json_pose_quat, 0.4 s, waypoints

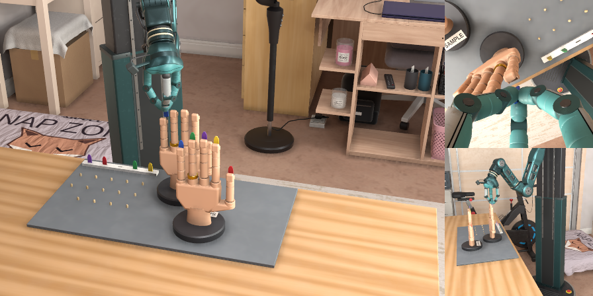R 417 -197 1099, -1 0 -100, -97 26 1, 0, tips 0 -9 152, 6 4 152, -7 4 152. Base. Camera 1778 -823 1792, -76 44 -48, 50 87 1
{"arm": {"position": [0.417, -0.197, 1.099], "rotation": [0.003, 0.610, -0.793, -0.003], "gripper": 0.000, "thumb": [0.000, -0.009, 0.152], "index": [0.006, 0.004, 0.152], "middle": [-0.007, 0.004, 0.152]}, "base": [0.000, 0.000, 0.000]}

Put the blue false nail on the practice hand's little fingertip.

{"arm": {"position": [0.419, -0.199, 1.100], "rotation": [0.000, 0.609, -0.793, 0.001], "thumb": [0.000, -0.002, 0.149], "index": [-0.001, 0.000, 0.148], "middle": [0.002, -0.001, 0.147]}}
